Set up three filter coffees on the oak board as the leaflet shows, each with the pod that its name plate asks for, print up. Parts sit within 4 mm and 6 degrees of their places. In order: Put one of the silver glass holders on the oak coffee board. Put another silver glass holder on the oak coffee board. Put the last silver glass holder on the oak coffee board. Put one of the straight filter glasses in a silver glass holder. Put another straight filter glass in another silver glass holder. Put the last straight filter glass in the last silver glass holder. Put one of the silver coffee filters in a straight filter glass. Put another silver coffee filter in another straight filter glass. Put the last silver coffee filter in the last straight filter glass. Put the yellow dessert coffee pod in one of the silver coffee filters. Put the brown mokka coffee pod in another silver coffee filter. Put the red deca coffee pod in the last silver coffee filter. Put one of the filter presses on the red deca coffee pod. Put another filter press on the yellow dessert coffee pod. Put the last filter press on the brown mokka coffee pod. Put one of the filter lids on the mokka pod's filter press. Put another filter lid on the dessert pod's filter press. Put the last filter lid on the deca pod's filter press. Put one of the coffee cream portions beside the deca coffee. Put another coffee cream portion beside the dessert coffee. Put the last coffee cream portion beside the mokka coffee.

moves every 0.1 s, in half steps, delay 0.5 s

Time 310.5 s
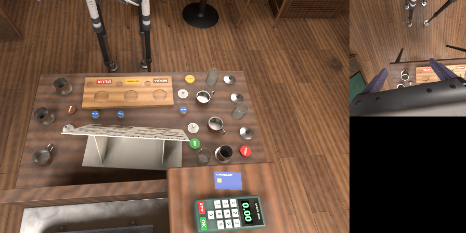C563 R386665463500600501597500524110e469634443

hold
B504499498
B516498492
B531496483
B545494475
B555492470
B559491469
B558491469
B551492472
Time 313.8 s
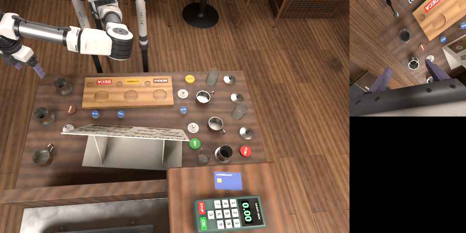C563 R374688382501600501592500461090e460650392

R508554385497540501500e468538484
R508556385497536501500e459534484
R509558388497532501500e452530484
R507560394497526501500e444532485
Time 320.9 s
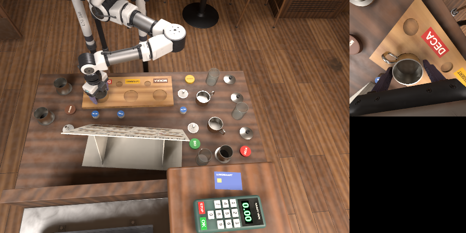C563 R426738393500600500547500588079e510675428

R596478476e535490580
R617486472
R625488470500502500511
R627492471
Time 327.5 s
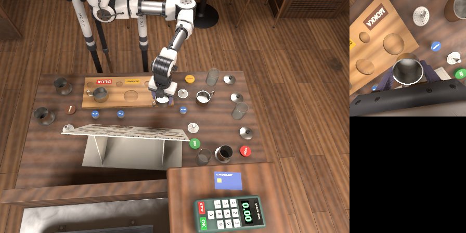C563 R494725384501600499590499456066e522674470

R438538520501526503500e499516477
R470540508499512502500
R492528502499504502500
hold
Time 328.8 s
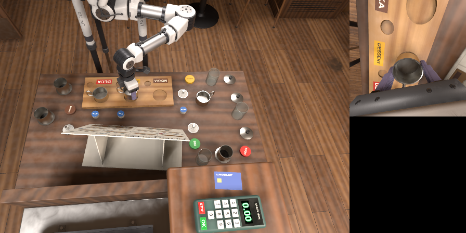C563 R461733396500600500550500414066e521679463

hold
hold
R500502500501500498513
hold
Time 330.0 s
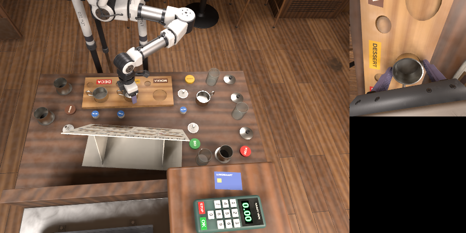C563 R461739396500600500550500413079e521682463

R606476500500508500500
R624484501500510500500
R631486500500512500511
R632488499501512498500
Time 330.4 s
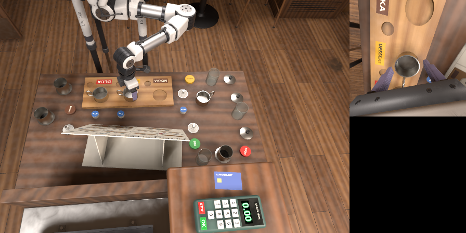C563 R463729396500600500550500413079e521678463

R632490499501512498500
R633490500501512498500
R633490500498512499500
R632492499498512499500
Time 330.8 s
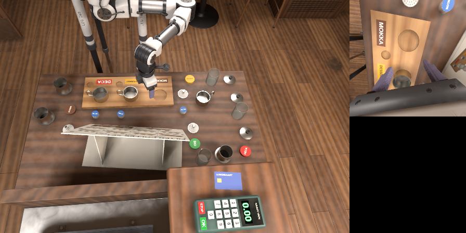C563 R485725395500600499544500410079e522677476

R632494499499512497500
R627498499501510498500
R616506499501508498500
R582518498
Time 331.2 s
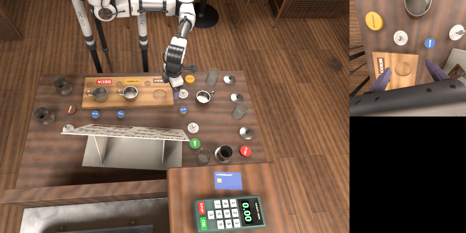C563 R516722395499600500535500406090e521679484

R546526496499502497500
R518520496
hold
Re502468505
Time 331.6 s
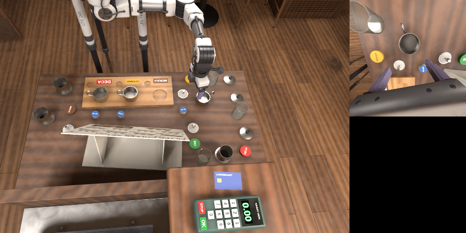C563 R542722396499600500528501404090e522679482

hold
hold
hold
R501512498
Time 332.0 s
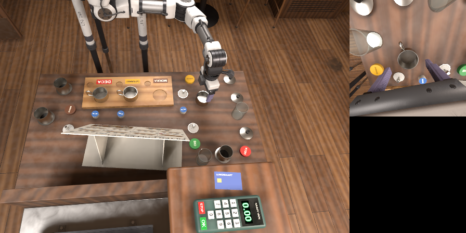C563 R549726395500600500527500404090e522681481

R500526500
R500542500
R500550500
R501552498e499522502
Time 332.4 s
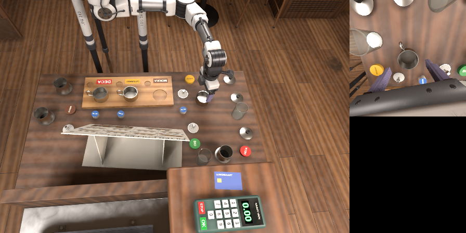C563 R549726395500600500527500404090e522676481

R501548498500500500485e498520503
R500538500e499514502
R500526500
R500512500
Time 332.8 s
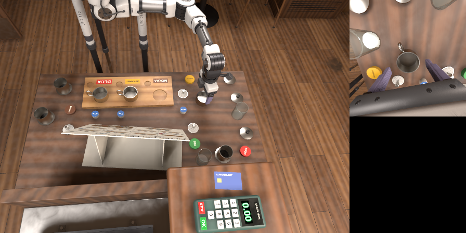C563 R548733395500600500527500404090e522681481

hold
R500500500
R500500500500500500486
hold
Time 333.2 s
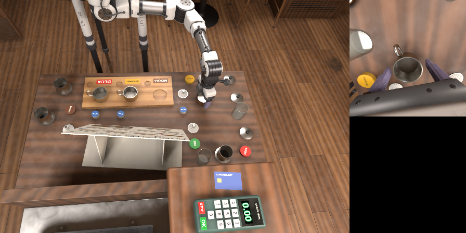C563 R548741395500600500527500404090e521684481

hold
hold
hold
hold
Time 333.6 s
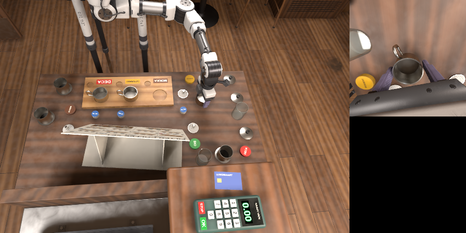C563 R548742395500600500527500404069e521684481

R497478501500492500500
R490456501500482500500
R474448501500460500500
R459454504500440500500
R451466502500430500500e498488515
R450474504499428502500e499484513
R451482502499428502500
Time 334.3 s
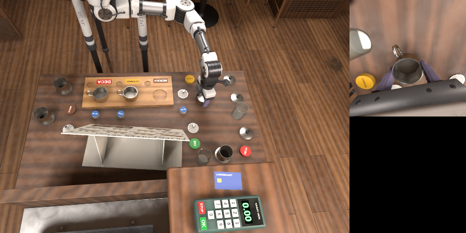C563 R548741395500600500529500404065e521684481

R452486503500428500500
R453486501500428500500
R454490504501426503500
R457492503499426502500e500494504
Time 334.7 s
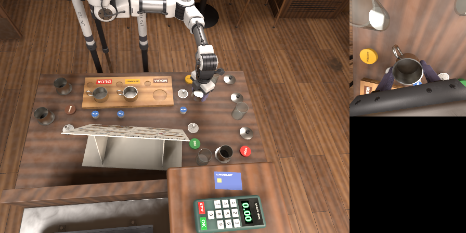C563 R540731396501600500567499426065e521679484

R457494503499428502500
R457494503500428500500
R455492502499428502500
R455494502499428502500
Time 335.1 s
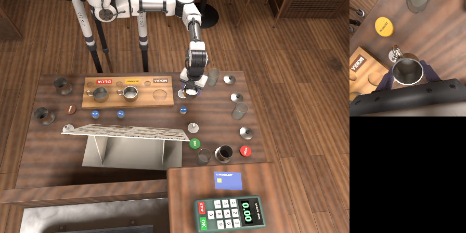C563 R531728396501600500593499464065e521679486

R455494502499426502500e500494500
R452496503502426501500e501488498
R452498503502428501500
R450502504500428500500
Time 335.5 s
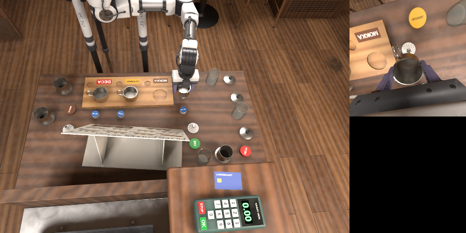C563 R522726397501600500599499516065e521679486

R448502503499428502500
R443512502499428502500e500504491
R443524502499432502500e500508491
R460534502500448500500e501512498
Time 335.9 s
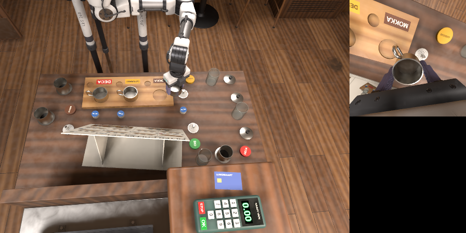C563 R512725397500600500577500564065e521678486

R481538501500468500500
R495526502500484500500
hold
hold
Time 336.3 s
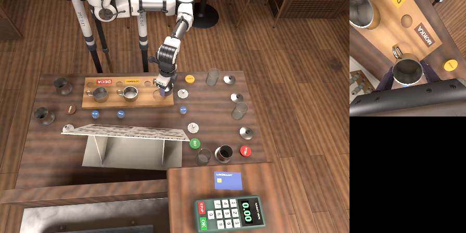C563 R499727398500600500529500596065e521679484

hold
R501512498
R504526498
R503530499
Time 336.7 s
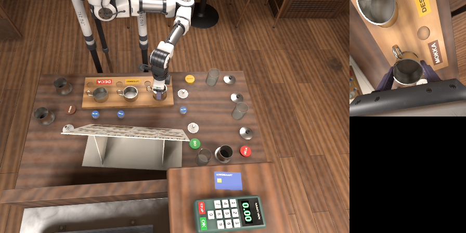C563 R495733398500600500509500600065e521682484

R502524501
R500512500
R500504500
hold
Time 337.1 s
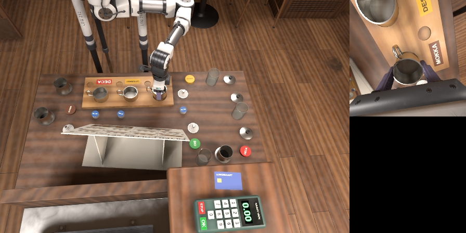C563 R496735398500600500509500600065e521683484

hold
R500500500500500500513
hold
hold
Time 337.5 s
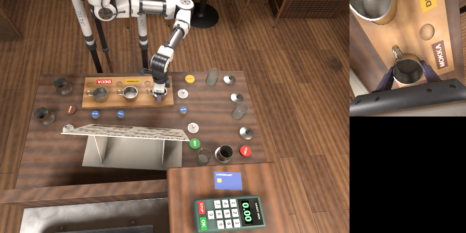C563 R496739398500600500509500600065e521685485

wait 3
R500488500
R500464500
R507446504500502500500e502470501
R520444509500504500500e500466512
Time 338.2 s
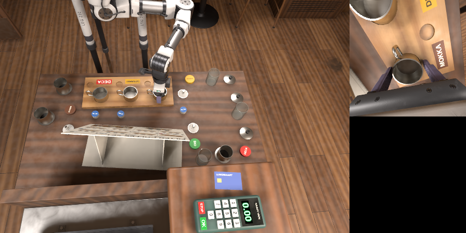C563 R496739398500600500509500600078e521685485

R547452518500508500500e497474533
R581458532500516500500e493480549
R604466540500522500500e490488554
R613466543500526500500e490490550
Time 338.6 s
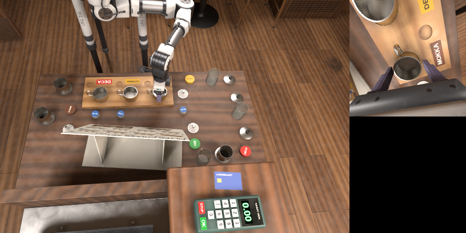C563 R496734398500600500509500600078e521684484

R617468545500530500500e487464548
R619472546500532500500e487452539
R620472547501532498500e491468525
R619474545501532498500e495486513
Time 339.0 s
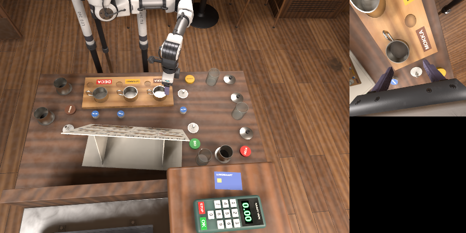C563 R511723404500600500520500598078e520678493

R617480545501528498500e498488503
R613484543501524498500e499492502
R590498535501516498500e501498494
R557516521500510500500
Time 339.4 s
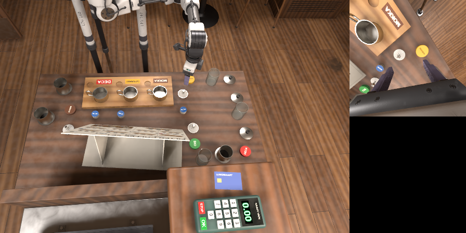C563 R536717414500600500541500591078e517671501

R527522509
R511510501
R502504501
hold
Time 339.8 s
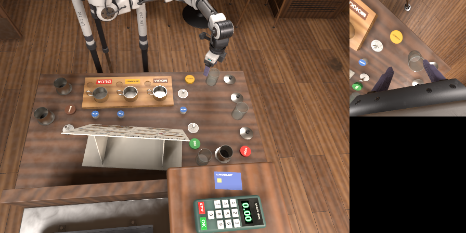C563 R559714423500600500556500583078e517669501

hold
hold
R500512500
R501524498
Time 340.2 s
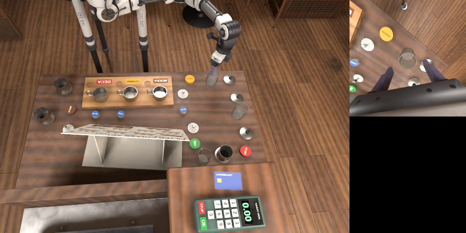C563 R562717424499600500557500582078e517671501

R501538498
R501544498
R501546498
R500542500500500500487e500516504
R500534500
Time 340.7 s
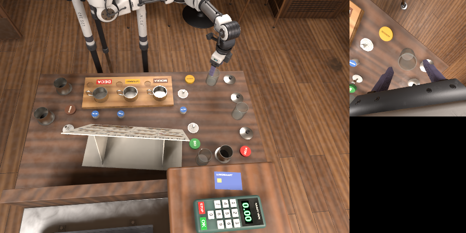C563 R562718424500600500557500582078e517671501

R502524501
hold
hold
R500500500501500498487
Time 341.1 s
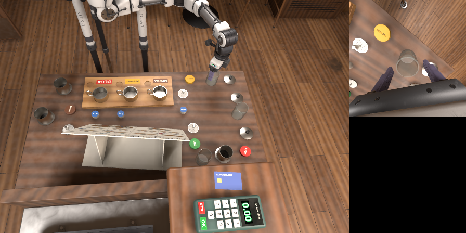C563 R562727424499600500557500582078e518676501

hold
R500500500500500500500
hold
R500500500500500500496
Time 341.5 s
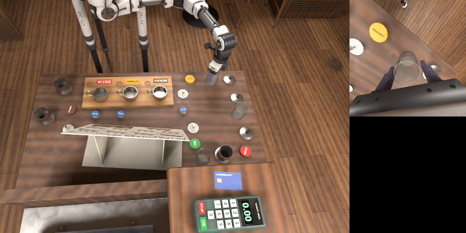C563 R563732424499600500557500582065e518678501

hold
hold
R496478500
R486456497
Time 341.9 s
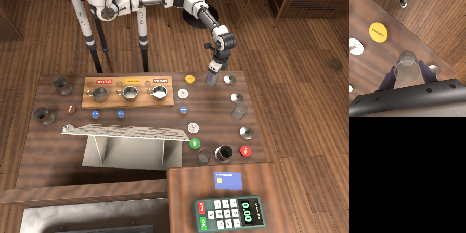C563 R563731424500600501557500582057e518678501

R459442488e497470505
R427442479500502500500e496470511
R398450472500504500500e495478513
R383458468e498482503
R373474465501504503500e500486496
R371474464501504503500e503484486
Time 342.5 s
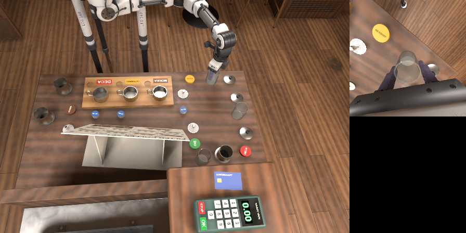C563 R561726423500600500557500582057e517675502

R371478464499504502500e506486478
R371478464499504502500e508484470
R371480464499506502500e509480459
R371478464e510474446
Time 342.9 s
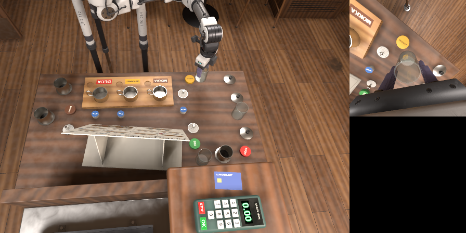C563 R542717418501600500559499581057e517671504

R371480464500504500500e511474435
R369480463500504500500e511474424
R369484463499504502500e506468416
R371490464501504503500
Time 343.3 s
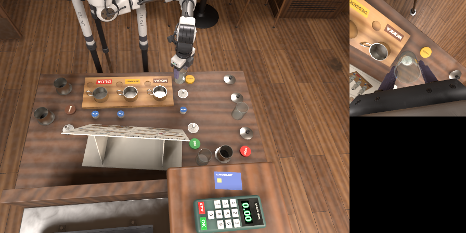C563 R516712411500600500561500579057e518668500

R381504467
R398518470499502502500
R433532480
R468538491
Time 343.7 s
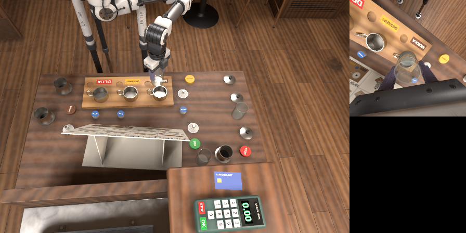C563 R489708403501600500563499577057e520662487

R490526497
hold
hold
hold
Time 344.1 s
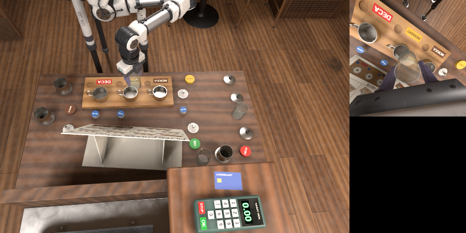C563 R463709396501600500565499576057e520658465

R503510499e499498502
R503524499
R502534501
R502538501
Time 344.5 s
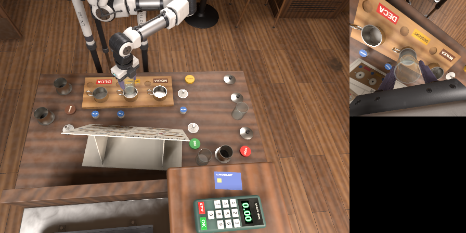C563 R461713396500600500565500576057e520660464

R500540500
R500538500
R500530500
R500520500
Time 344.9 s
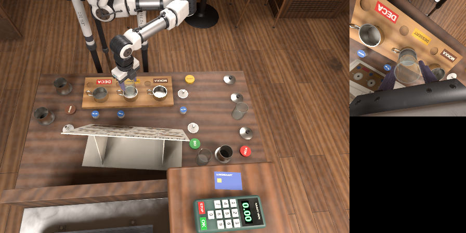C563 R461717395500600500565500576057e520660464

R500510500
hold
hold
R500500500500500500513
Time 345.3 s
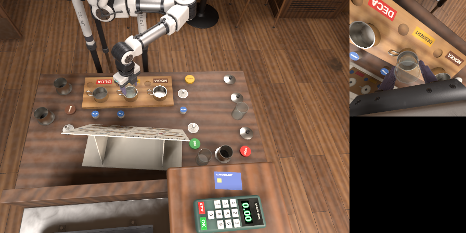C563 R461725396500600500565500576057e521664464

hold
hold
hold
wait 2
R500488500
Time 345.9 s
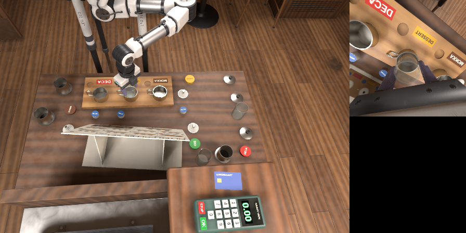C563 R461727396500600500565500576057e521666464

R500464500e496474502
R503446495500502500500
R507442488500506500500
R519452470500512500500
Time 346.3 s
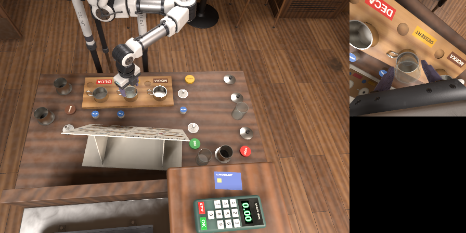C563 R461727396500600500565500576070e521666464

R536466445500518500500
R544478435500520500500
R539486444500516500500
R525494464500510500500
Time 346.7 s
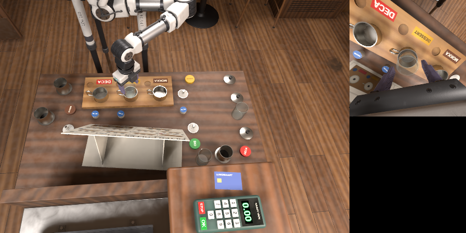C563 R462719395500600500566500575070e520662464

R510498483
hold
hold
hold
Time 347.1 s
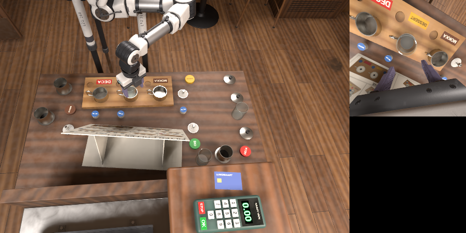C563 R469712384500600500575500567070e519661459

B500501504
B503502514
R502500501 B506505529
B510508545
B513510557
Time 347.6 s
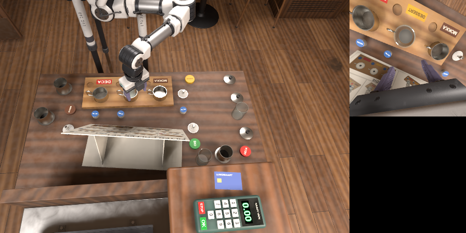C563 R471712381500600500576500564070e519661457

B515511565
B515512570
B515513571
B514512567
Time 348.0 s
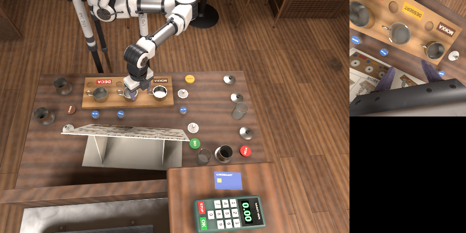C563 R478712382500600500574500568070e523661460

B513510560
B511508550
B508506536
B504504521
